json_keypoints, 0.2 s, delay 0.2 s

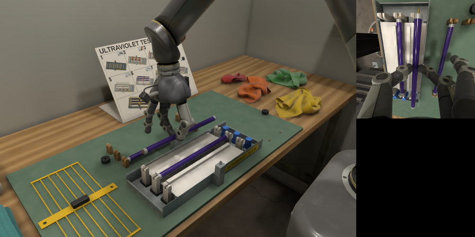R 554 7 123, -15 1 -99, 99 -5 -15, 10, tips 0 -18 176, 30 94 176, 0 15 178, -30 94 177. Base. Camera 82 494 565, 60 -63 -50, -72 -69 1
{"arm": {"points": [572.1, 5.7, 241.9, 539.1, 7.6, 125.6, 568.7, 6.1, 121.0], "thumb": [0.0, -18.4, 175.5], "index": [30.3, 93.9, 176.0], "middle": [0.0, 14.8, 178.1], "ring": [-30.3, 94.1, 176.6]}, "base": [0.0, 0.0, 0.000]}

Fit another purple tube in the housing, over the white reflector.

{"arm": {"points": [558.8, 7.0, 222.8, 529.8, 8.6, 105.9, 549.5, 7.6, 102.7], "thumb": [0.0, -11.4, 172.9], "index": [30.3, 94.0, 176.0], "middle": [0.0, 1.9, 173.1], "ring": [-30.3, 94.7, 176.2]}}
